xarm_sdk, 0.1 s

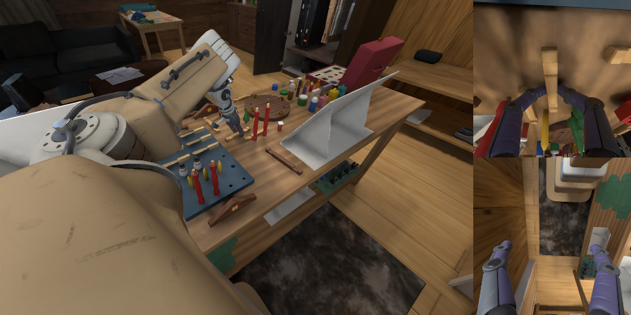R 367 -177 304, 0 0 -100, 0 100 0, 126, tips 0 -74 146, 0 74 147. L 459 614 17, 34 2 -94, -7 100 0, 12, tips 0 15 145, 0 -14 146. Base. Head 55 45. Camera 74 69 536, 40 58 -71, 82 -57 0
right.set_servo_cartesian([367.2, -177.2, 304.2, -180.0, -0.2, 180.0])
right.set_gripper_position(850)
right.move_thumb(0.0, -74.4, 146.1)
right.move_index(0.0, 73.6, 146.7)
left.set_servo_cartesian([459.2, 614.1, 17.1, 180.0, 20.0, -176.1])
left.set_gripper_position(84)
left.move_thumb(0.0, 14.6, 145.4)
left.move_index(0.0, -14.5, 146.0)
base.move(0.0, 0.0, 0.0)
head.move(55.1, 45.1)

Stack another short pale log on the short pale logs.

right.set_servo_cartesian([367.3, -177.1, 304.2, -180.0, -0.1, 180.0])
left.set_servo_cartesian([458.7, 613.9, 25.9, 180.0, 20.0, -176.1])
left.set_gripper_position(4)
left.move_thumb(0.0, -0.3, 139.4)
left.move_index(0.0, 6.1, 136.4)
